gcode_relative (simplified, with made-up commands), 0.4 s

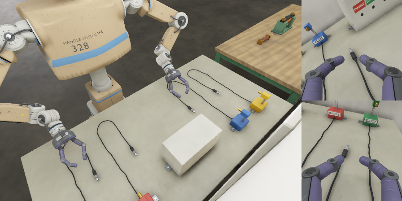R 412 -309 66, 89 8 -45, 14 -99 9, 28, tips 0 -22 146, 0 22 146. L 417 300 74, 89 -16 -42, -33 -86 -39, 28, tips 0 23 146, 0 -22 147. Base. Camera 848 -227 775, -54 38 -75, 61 79 -4

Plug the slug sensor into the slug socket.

T1 G91 G1 X-3.3 Y-13.4 Z-12.9 A4.5 B-0.5 C-8.7 S28.2
T2 G91 G1 X-6.1 Y-3.5 Z-18.2 A-18.4 B4.5 C16.2 S27.9
